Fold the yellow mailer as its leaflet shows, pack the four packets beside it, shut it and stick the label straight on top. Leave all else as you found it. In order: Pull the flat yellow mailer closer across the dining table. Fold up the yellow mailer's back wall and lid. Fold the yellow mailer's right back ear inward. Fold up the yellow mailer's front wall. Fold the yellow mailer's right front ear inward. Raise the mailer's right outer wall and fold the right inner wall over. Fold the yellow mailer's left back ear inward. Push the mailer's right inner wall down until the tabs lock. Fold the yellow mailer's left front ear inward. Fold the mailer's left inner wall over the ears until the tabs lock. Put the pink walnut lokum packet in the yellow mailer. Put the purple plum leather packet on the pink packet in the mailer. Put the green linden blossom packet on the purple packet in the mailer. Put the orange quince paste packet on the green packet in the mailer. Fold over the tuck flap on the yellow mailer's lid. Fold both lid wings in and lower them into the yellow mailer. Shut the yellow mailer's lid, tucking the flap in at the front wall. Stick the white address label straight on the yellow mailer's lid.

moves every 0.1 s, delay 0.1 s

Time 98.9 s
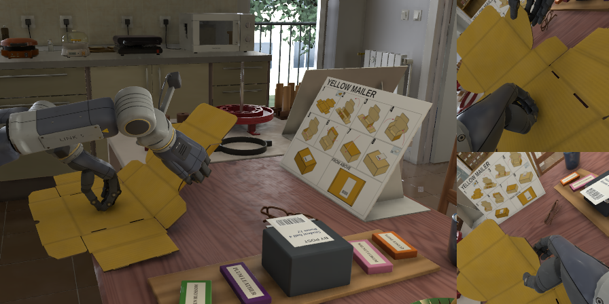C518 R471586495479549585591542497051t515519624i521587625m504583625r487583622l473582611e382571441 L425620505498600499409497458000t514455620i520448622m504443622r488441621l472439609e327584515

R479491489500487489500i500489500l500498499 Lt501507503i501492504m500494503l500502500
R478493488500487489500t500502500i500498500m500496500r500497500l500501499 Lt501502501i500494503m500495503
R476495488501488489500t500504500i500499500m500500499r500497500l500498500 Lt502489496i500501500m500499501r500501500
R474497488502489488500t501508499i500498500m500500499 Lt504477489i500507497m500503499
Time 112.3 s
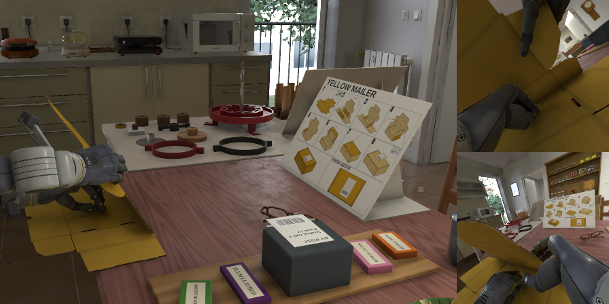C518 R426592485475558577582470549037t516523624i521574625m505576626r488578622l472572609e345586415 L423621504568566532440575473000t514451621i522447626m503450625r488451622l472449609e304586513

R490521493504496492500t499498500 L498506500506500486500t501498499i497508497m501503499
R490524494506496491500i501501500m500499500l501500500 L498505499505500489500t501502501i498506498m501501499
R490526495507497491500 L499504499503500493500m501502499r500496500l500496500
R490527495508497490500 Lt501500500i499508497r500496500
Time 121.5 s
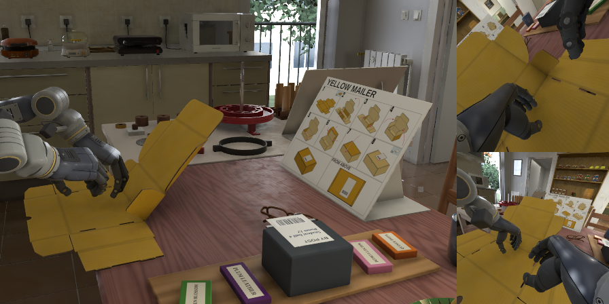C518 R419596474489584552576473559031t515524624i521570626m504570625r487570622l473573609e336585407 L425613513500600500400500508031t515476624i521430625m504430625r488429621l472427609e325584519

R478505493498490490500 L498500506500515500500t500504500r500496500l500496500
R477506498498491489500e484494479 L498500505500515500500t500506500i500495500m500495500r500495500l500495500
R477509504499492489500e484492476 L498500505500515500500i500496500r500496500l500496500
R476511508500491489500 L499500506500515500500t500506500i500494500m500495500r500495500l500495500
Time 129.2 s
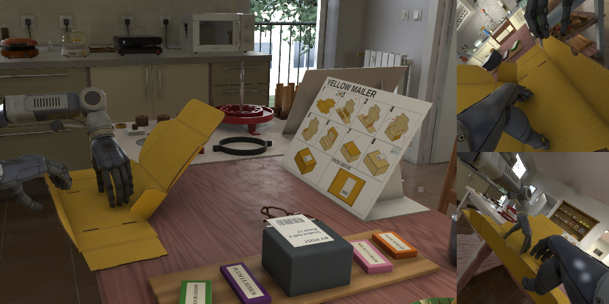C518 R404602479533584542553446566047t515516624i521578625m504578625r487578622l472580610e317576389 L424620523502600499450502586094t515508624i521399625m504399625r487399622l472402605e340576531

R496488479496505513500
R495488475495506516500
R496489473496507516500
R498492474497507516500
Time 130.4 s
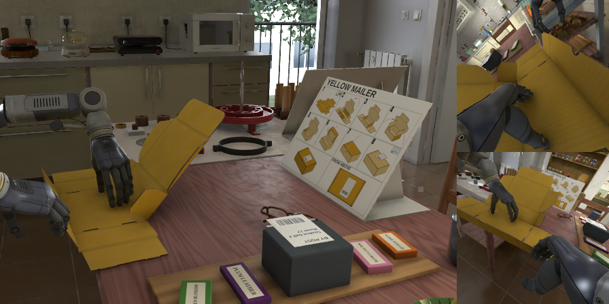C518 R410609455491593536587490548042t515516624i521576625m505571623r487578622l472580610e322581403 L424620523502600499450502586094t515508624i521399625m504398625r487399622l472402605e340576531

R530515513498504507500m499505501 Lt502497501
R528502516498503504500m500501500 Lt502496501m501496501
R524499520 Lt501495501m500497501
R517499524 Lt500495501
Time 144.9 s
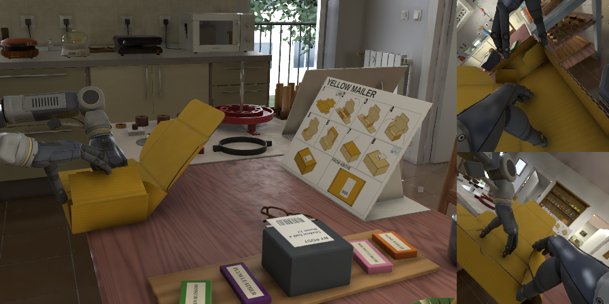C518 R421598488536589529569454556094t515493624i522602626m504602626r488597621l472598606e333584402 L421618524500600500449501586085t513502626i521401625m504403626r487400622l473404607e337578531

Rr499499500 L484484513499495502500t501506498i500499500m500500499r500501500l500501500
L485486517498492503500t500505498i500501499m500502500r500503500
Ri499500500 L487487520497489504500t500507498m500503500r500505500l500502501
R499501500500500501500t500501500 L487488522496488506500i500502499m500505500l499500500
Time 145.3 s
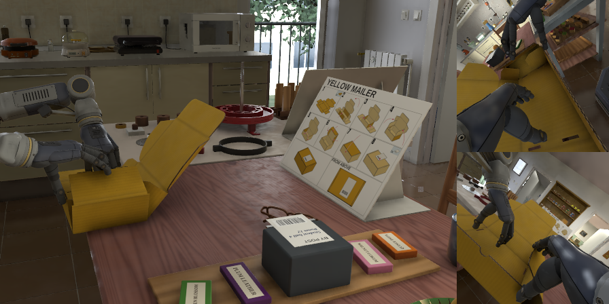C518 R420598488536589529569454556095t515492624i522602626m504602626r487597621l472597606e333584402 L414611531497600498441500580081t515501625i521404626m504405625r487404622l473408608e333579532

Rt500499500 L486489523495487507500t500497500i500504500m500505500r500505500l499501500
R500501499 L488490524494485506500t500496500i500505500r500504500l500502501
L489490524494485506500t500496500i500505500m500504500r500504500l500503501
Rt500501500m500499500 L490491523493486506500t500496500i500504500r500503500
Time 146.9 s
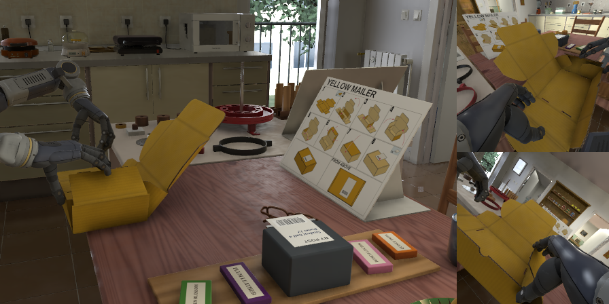C518 R420598488535589529569454556096t515491624i521603625m504603625r487597621l472597606e333584402 L404599566491582443401496510054t515487624i521419625m504417625r488418622l473416609e334574543

L505497513492486502500t500497500i500502500r500502500l500502500
L509497511493486503500t500499500m500501500
L513499508494485504500t500497500i500502500r500502500l500501500
L518500505494485505500t500499500r500501500
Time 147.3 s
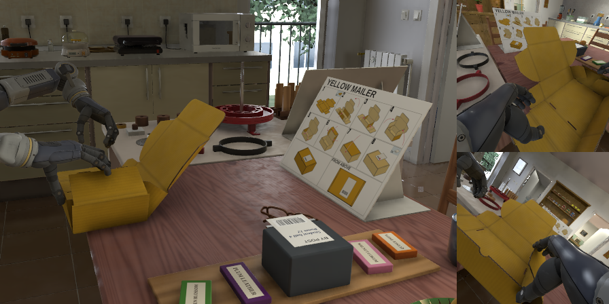C518 R420598488535589529569454556096t515491624i521603625m503603625r487597621l472597606e333584402 L407598571501574433401492489051t515486624i521421625m504418625r488420622l472419609e335573545

L522499504494485506500t500498500m500501500r500502500l500502500
L525500503495485506500t500493499i500504499m500503499
L527500501495485506500t500498500i501502500m500505500r500502500l500502500
L527501499495486506500t500496500i500502500m500501500
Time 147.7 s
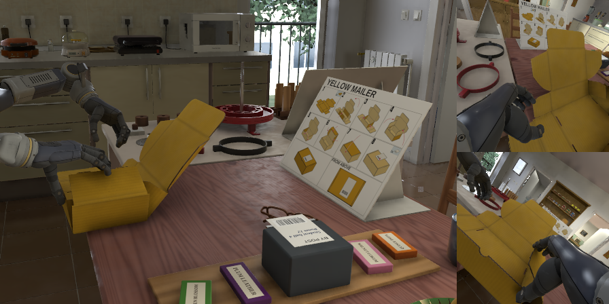C518 R420598488535589529569454556096t515491624i521603625m503603625r487597621l472597606e333584402 L418598573511568428407481468045t515481624i521423625m504420625r488422622l472421609e339571544

L525503497495487505500t500501500m500500501l500502500
L520507492496489504500t500499500m499500500r500503500l500502500
L516510487497492502500t500494499i500504499m500503499r500505500l500504500
L512515481498496501500t500498500i500504500m500505499
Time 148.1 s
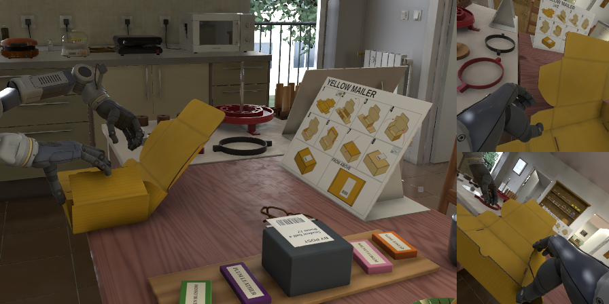C518 R420598488535589529569454556096t515491624i521603625m503602625r487597621l472597606e333584402 L428600571519564426416472454043t515481624i521424625m504422625r488424622l472423609e342571542

L509519477t500497500i500504500m500505500r500504500l500504500
L507519476t500499501i500503501m500504501r500503500l500503500
L505518477t500498500i500504500m500504500r500504500l500504500
L504513483t500497500i500504500m500505500r500504500l500504500
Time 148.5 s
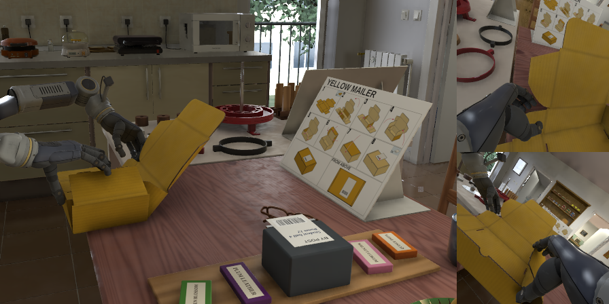C518 R420598488535589529569454556096t515491624i521603625m503603625r487597621l472597606e333584402 L433608561520563425417470452034t515477624i521429625m504427625r488429622l472427609e341574536

L502508489t500497500m500505500
L501504494t500494499i500503500m500501500
Lt500501500i501500500m500501500
Lt500497500i500502500m500501500
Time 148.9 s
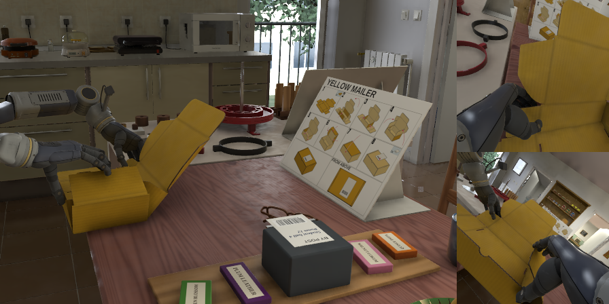C518 R420598488535589529569454556096t515491624i521603625m503603625r487597621l472597606e333584402 L434612557520563425417470452025t515472624i521433625m504432625r488433622l472431609e340575535

Lt500502501i501500500m500501500
L499499500t500498500i500502500
Lt500501500i500499500m500501500
Lt500499500i499500500r500503500l500503500
Lt500495499i500502500
L500499500500499500500t500496500i500504500m500505500r500505500l500505500
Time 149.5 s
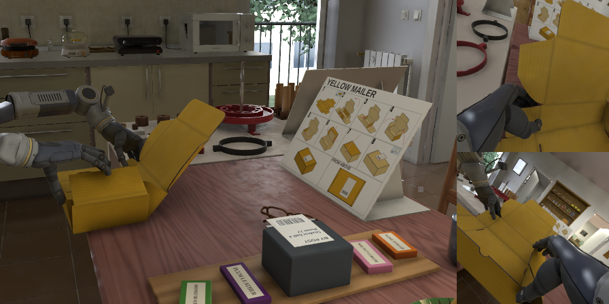C518 R420598488535589529569454556096t515491624i521603625m503603625r487597621l472597606e333584402 L434612557520563425417470452023t515472624i521434625m504433625r488435622l472433609e340575535

Lt500496500i500504500
Lt500498501i500505500m500505500r500505500l500505500
L499499501t500497500i500505500m500505500
L499499501501500501500t500496500i500505500m500505500r500505500l500505500
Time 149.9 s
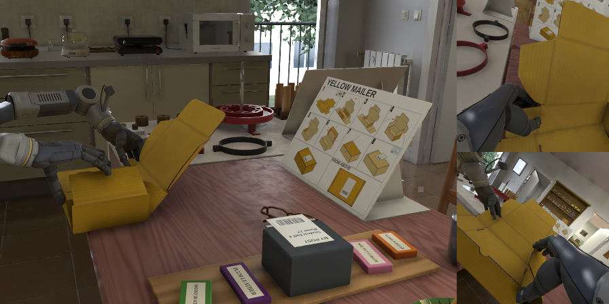C518 R420598488535589529569454556096t515491624i521603625m503603625r487597621l472597606e333584402 L434612558521563425418470452013t515468624i521440625m504439625r488440622l472438609e340575535

L500499501t500495500i500504500m500505500r500504500
L500499500500499500500i500505500m500505500r500505500l501505500
L499499499500499499500t499496500i500505500m500505500r500505500l501505500
L498499498502500497500t499495500i500501500m500505500r500505500l500505500
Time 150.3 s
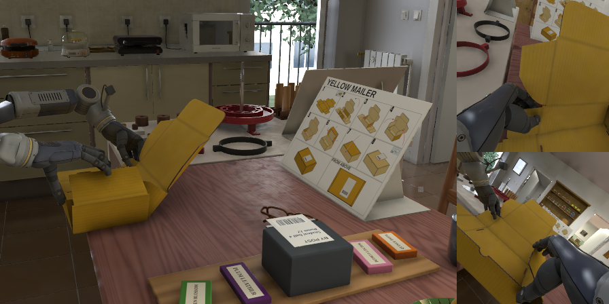C518 R420599488535589529569454556096t515491624i521603625m503603625r487597621l472597606e333584402 L434612558522564426418470451004t515463625i521444626m504445625r488445622l473443609e340575535

L496497497505500492500t500499499i500502499m500501499r500506500l500506500
L493495495508500487500t501491496i500507497m500501498
L491495495509500485500t502483493i499513495m500503498
L491495495509500484500t502479491i499514494m500504498
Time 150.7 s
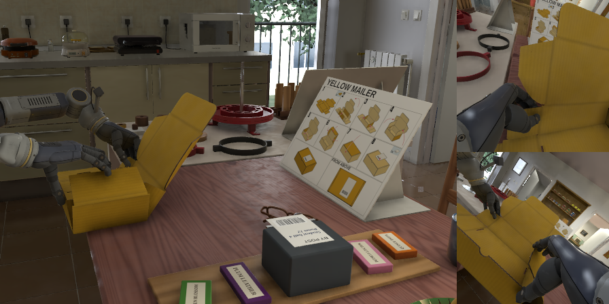C518 R420599488535589529569455556096t515491624i521603625m503602625r487597621l472597606e333584402 L432610557532567433415490449000t516460623i521444626m504447624r488451622l472449609e333580529

L491496496510500483500i499514494
L491497496510500483500m501504498
L491498496510500484500t501482493
L491499495510500484500i498515494
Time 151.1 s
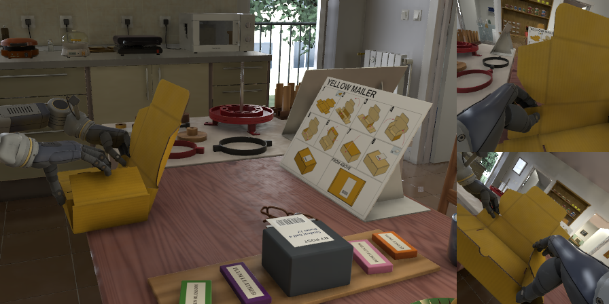C518 R420599488535589529569455556096t515491624i521603625m503602625r487597621l472597606e333584402 L429609556549566443416519449000t517459623i522444626m504448624r488451622l472449609e324584521

L491499495509501484500
L491500495509501484500
L493501496507500487500
L495501497505500492500
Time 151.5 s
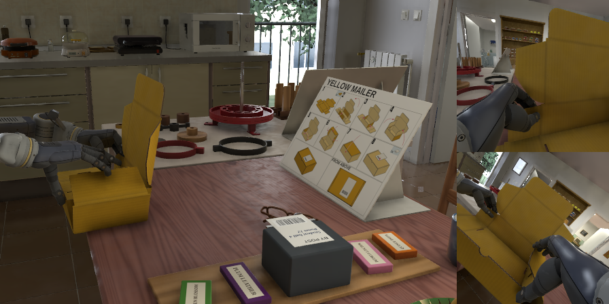C518 R420599488535589529569455556096t515491624i521603625m503602625r487597621l472597606e333584402 L426608554563560451423543454000t517459623i520443626m505448624r488451622l472449609e317585516

L498501499503500496500
L499501499
hold
Lt499483493m500504498
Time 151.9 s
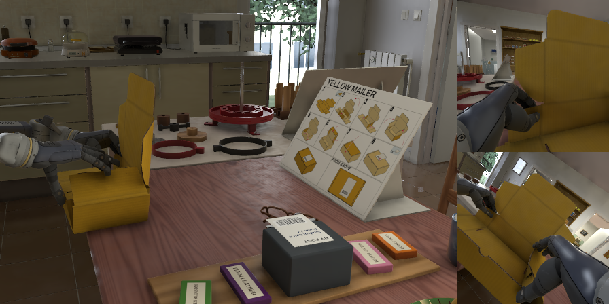C518 R420599488535589529569455556096t515491624i521603625m503602625r487597621l472597606e333584402 L425608554565559453424547455000t517459623i520443626m505448624r488451622l472449609e317586516

R500501500499499501500
R503501502497495502500
R506502503496490504500
R505502503495488506500
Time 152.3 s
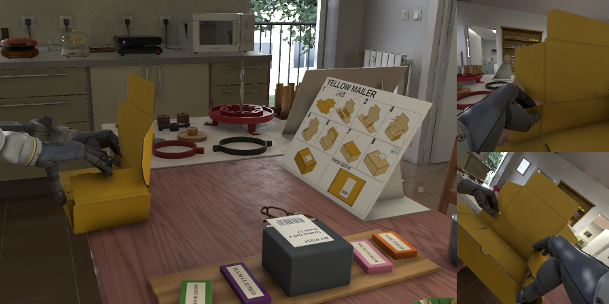C518 R421599488530591528566459563096t515491624i521602625m503602625r487597621l472597606e336585405 L425608554565559453424547455000t517459623i520443626m505448624r488451622l472449609e317586516

R503503504493488507500
R501504505492489507500
R499505505491490507500 Lt498484493i500517493
R499507505490492508500
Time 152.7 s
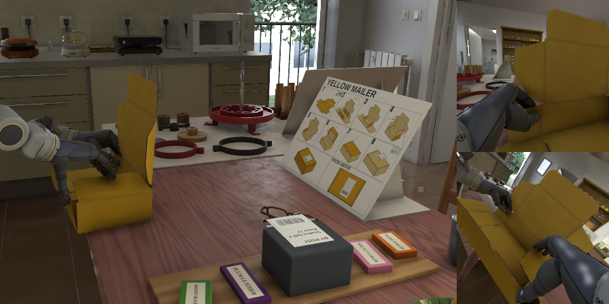C518 R422601490516597521558474577096t515490624i521602625m503603625r487597621l472597606e345586412 L425608554565559453424547454000t517459623i520443626m505448624r488451622l472449609e317586516

R499510504489494508500
R500511504489496507500
R500511503491497506500
R500508500495498504500
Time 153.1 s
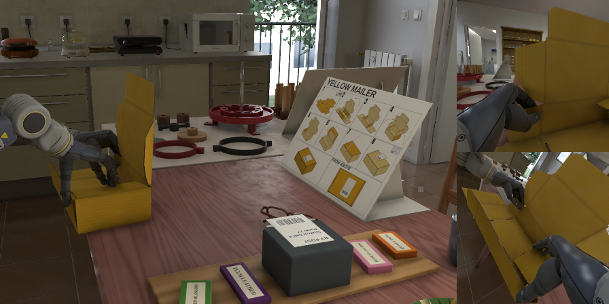C518 R421605492505600507554492584096t515491624i521602625m504602625r487597621l472597606e353586418 L425608554565559453424547454000t517459623i520444626m505448624r488451622l472449609e317586516

hold
R500503499499501501500r500499501
R500503499
hold
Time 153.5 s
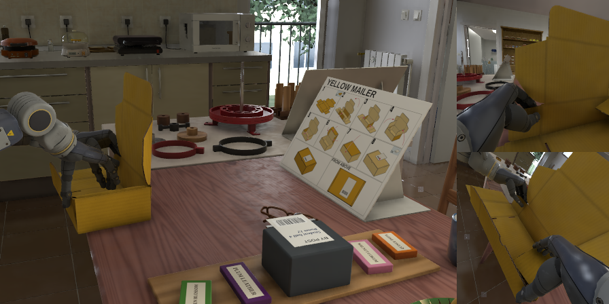C518 R421605492504600505553494584096t515491624i521602625m504602625r488598621l472597606e354585419 L425608554565559453424547455000t517459623i521444626m505448624r488451622l472449609e317586516

R500503498500499500500
R500504496501495500500 Lt497484493
R500505493502490500500
R501505490503486499500 L501501499500500500500
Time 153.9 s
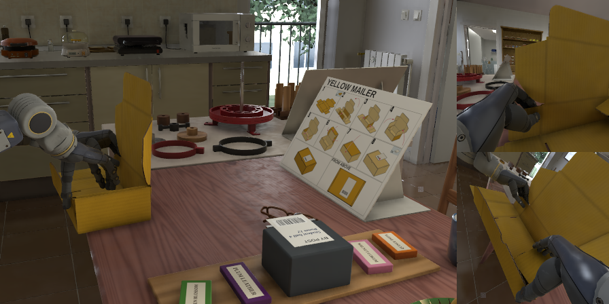C518 R421606491504600507546492588096t517491624i521602625m504602625r487599621l472597606e354586418 L425608554565559453424547455000t516459623i521444626m505448624r488451622l472449609e317586516

R502506489503483499500
R503506489503482500500
R504505491503482500500
R504504493502481500500m500501500r500503501l500505498
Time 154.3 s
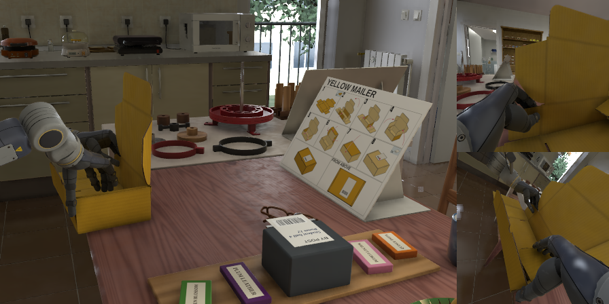C518 R422608487503599513521486597095t515492624i521602625m504602625r487600621l472597606e356585418 L425608554565559452424547454000t516459623i520444626m505448624r488451622l472449609e317586516

R504503494501481500500t500499500i500501500r501504501
R505502495501482501500
R504502497500487501500r501503500
R502501499500494500500 Lt497484493i500515494m500505497
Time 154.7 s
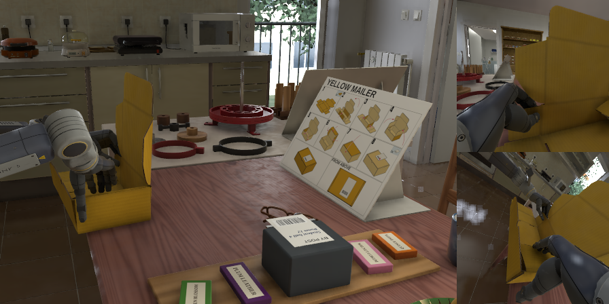C518 R424608485499599515496485599096t515491624i521602626m503604625r488604622l472602604e363584421 L425608554565559453424547454000t516459623i520444626m505448624r488451622l472449609e317586516

Rm501499500r500500499
Rr500499500
R499499499500500500500m501498500r500499500 L499499499500500500500
hold
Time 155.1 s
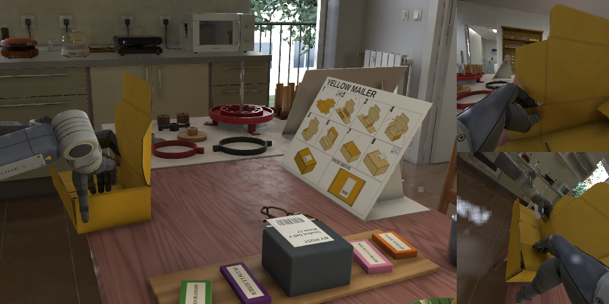C518 R424608485499599516495484599096t515491624i521602626m504604625r488604622l472602604e364584421 L425608554565559452424546454000t517460623i523444626m504449624r488451622l472449609e316586516

hold
Rm501498501
hold
Lt496481492i497516494m500506497
R499501499499498500500m501497500 L500500499t497476489i497519492m500507496
R500502499499496500500 L501501499501501499500t498475488i497519491
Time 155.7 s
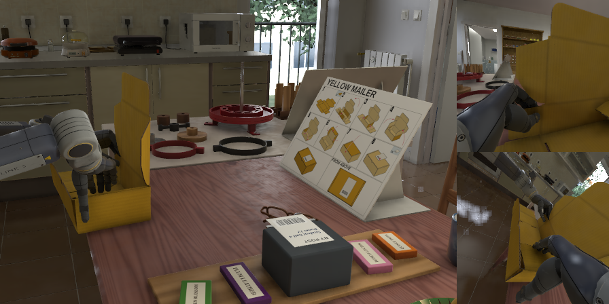C518 R424608485499599515494485599096t515491624i521602626m504604625r488604622l472602604e364584421 L425608554565559452424546454000t516459623i522444626m504449624r488451622l472449609e316586515

R502502498500491500500 Li497520491m501507496
R505501497500485500500 Lt497474488i494518492
R507501497501482500500m500498501
R507502498501482500500
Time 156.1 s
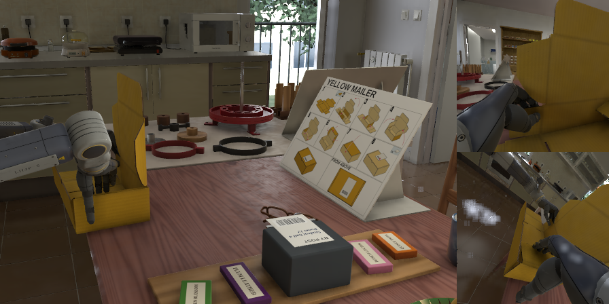C518 R426609484496599516475484595096t515491624i521602625m504603625r488604622l472602604e371581423 L426608554565559452424547455000t516459623i521444626m504449624r488451622l473449609e317585516

R506501498500484500500 Lt497476488i498521490m501508495l500501500
R505501498500487501500t500503501i500501500m501499501r500497500
R502501499501492501500t500501500i501499500m501498500r500499500
R500501499501496500500t500503501i501501500m501500500r500497500
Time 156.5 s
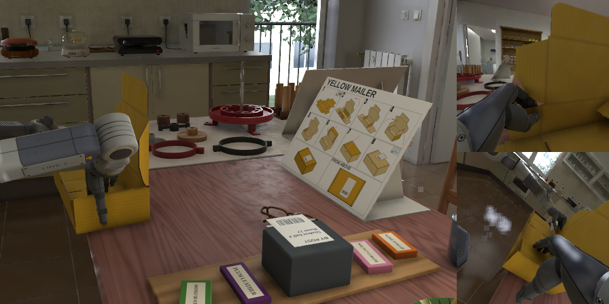C518 R429610484492598516457482589096t515492624i521603625m503604626r488602622l472602604e379577425 L426608554565559452424547455000t517459623i523444626m505449624r488451622l473450609e317586516

R499501499500498500500t500506502i500498501m501499500r500497500l500497502
R499501500t500508502i500497501
R499502501500500500500i500495501m501498500r500498500
R498502501
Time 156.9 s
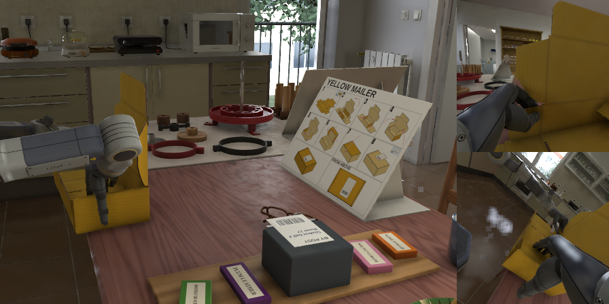C518 R429610484492598516456482588088t515499626i521601626m504603626r488599622l473598605e380577426 L426608554565559452424547455000t517459623i523444626m505449624r488451622l473450609e317586516

R498502501m500499500
R499501502501500500500
R498501502
R498501502
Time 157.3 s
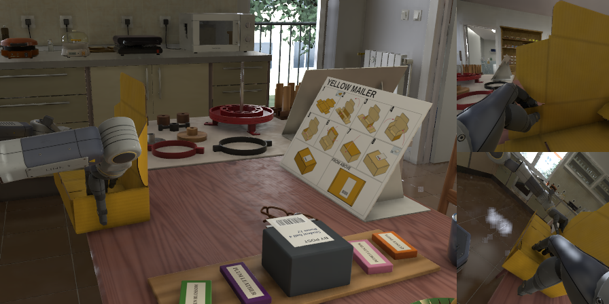C518 R428611485491598517456481588084t515500626i521596627m504602626r488599622l473598606e379577426 L426608554565559452424547455000t517459623i523444626m505449624r488451622l473450609e317586516

R498502502500500500500
R498502503
R498502503
R498502502
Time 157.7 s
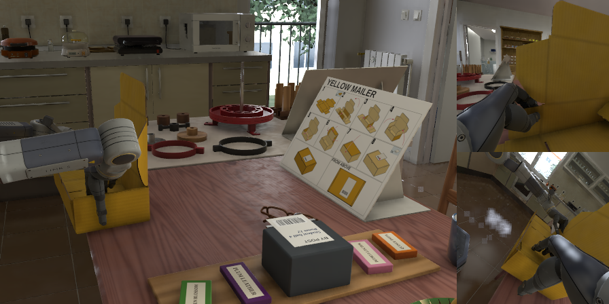C518 R428611486491598517456480588083t515500626i521595627m504602626r488599622l473598606e379577426 L426608554565559452424547455000t517459623i523444626m505449624r488451622l473450609e317586516

R498502502500500500500
R498502502
R499502501
R499503501 Lt496477489i496522490
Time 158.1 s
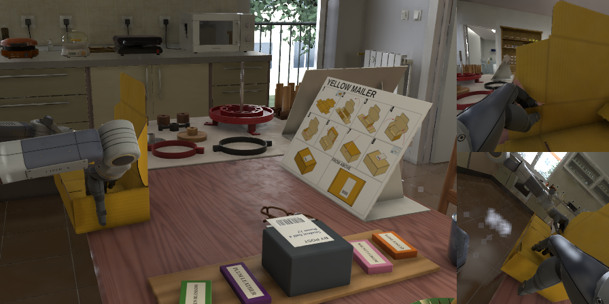C518 R427612487491598518456480588083t515500626i521595627m504602626r488599622l473598606e379577426 L426608554565559452424547455000t517459623i523444626m505449624r488451622l473450609e317586516

R499503501499500499500
R499504500498500499500
R500505499496500498500
R500505499494500497500
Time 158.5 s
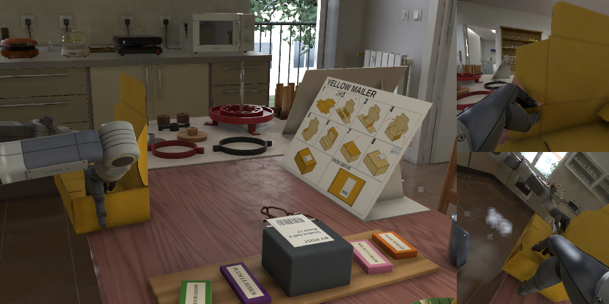C518 R427614487492599515456483588083t515500626i521595627m504602626r488599622l473598606e379578426 L426608554565559452424547455000t517459623i522444626m505449624r488451622l473450609e317585516

R500505499493500496500
R500505499492500496500
R500505498493500496500
R500503498495500497500
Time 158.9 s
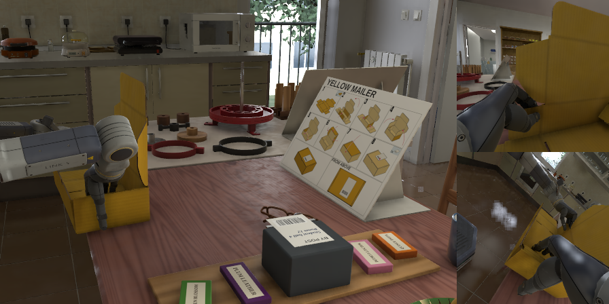C518 R428616486497600505455494589083t515500626i521595627m504602626r488599622l473598606e379577426 L426608554565559452424547455000t517459623i522444626m505449624r488451622l473450609e317585516

R500503498497500498500
R500502498498500499500
R500501498498500499500
R501501497
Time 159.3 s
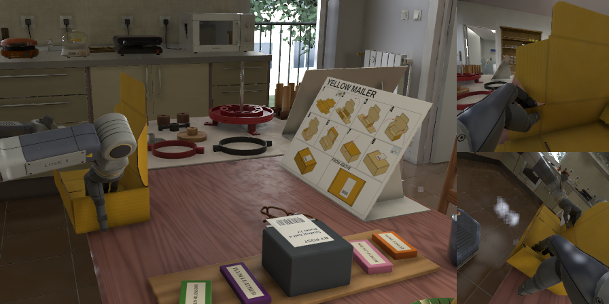C518 R428616485499600502455498589084t515500626i521596627m504602626r488599622l473598606e379578426 L426608554565559452424547455000t517459623i522444626m505449624r488451622l473450609e317586516

R501501497
R501501497499500499500
hold
R500501498
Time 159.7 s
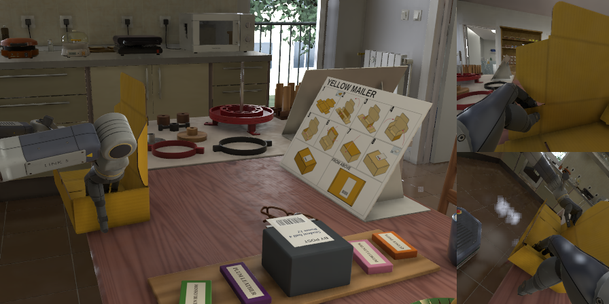C518 R429617484500600501455499589084t515500626i521597627m504602626r488599622l473598606e379578426 L426608554565559452424547455000t517459623i522444626m505449624r488451622l473450609e317586516

R500501498499500500500
R501500498
hold
hold
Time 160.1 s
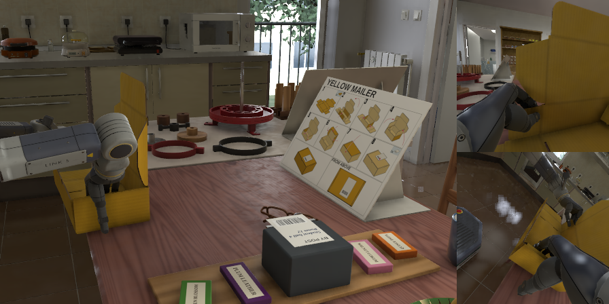C518 R429617484500600500455500589084t515500626i521597627m504602626r488599622l473598606e379577426 L426608554565559452424547455000t517459624i522445626m505449624r488451622l473450609e317586516

hold
Lt496477490i497523489
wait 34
Lt495477489i497524488m500507496
hold
hold
hold
hold
hold
hold
hold
hold
hold
hold
hold
hold
hold
hold
hold
hold
hold
hold
R499500500
R498500499
hold
hold
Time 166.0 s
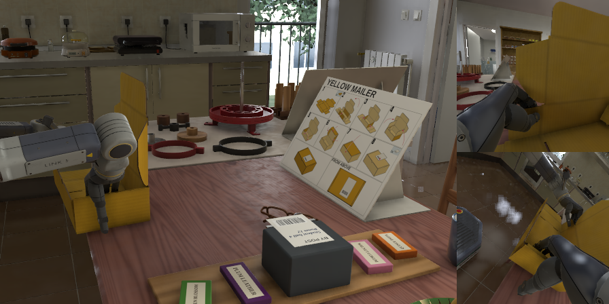C518 R429617483500600500455500589085t515500626i520598627m504602626r488599622l473598606e379578426 L426608554565559452424547455000t516459624i522445626m504449624r488451622l473450609e317586516

R499500500
hold
hold
hold
hold
hold
hold
hold
hold
hold
hold
hold
hold
hold
Li498525487m501508496
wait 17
R499498499
R500496499t500496499i501503499m500501500r500502500l499503499
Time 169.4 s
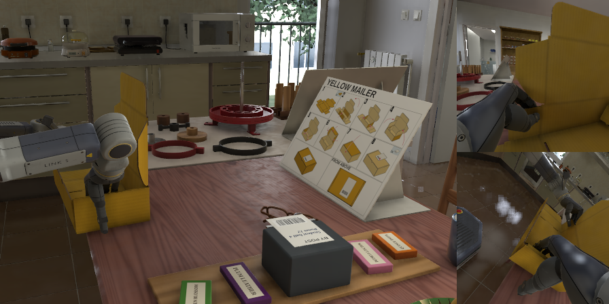C518 R429617483500600500455500589085t515500626i520598626m504602626r488599622l473598606e379578426 L426608554565559452424547455000t516459624i520445626m504449624r488451622l473450609e317586516

R500496499t500490498i501506499m500503500r500506500l499505497
R500496499t500495498m500497499r500501500l500501500
R499496501t500501500i501500500m500498500r500497500l500498501
R498496503t500506501i500496501m500497500
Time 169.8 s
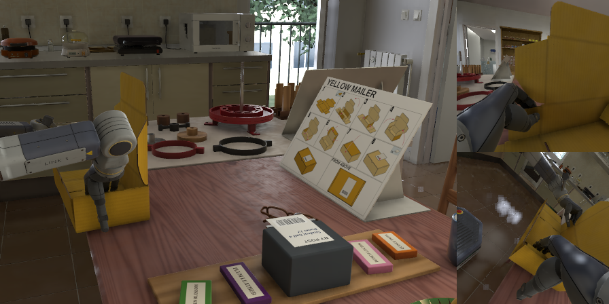C518 R429615483500600500455500589094t515494625i521604625m504603625r488602622l472601604e379577426 L426608554565559452424547455000t516459624i520445626m504449624r488451622l473450609e317586516

R498496503t500507501i500495502m500496501r500496500l500497502
R498497503
R498498503i500497501m500497500
R498498502
